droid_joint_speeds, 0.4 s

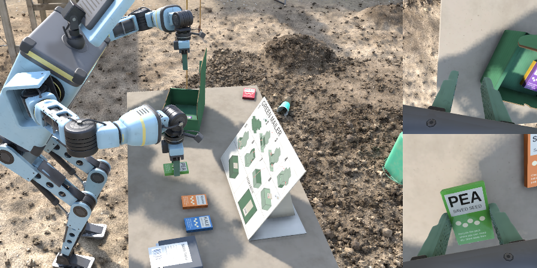R joints 132 49 -101 91 95 -85 24, 570 -306 860, 1 -1 -100, 29 -96 1, 54. L joints 120 60 -70 106 98 -97 57, 509 298 947, 7 -18 -98, 17 -97 20, 34. Torso joints 324. Base. Camera 817 -1610 1948, -10 81 -58, 99 13 1

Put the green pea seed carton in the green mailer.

[0.18, -0.46, 0.05, 0.10, 0.20, -0.10, 0.74, 0.54, -0.03, 0.00, 0.01, 0.00, -0.01, 0.01, 0.00, 0.69, 0.008, 0.000, 0.000, 0.000]
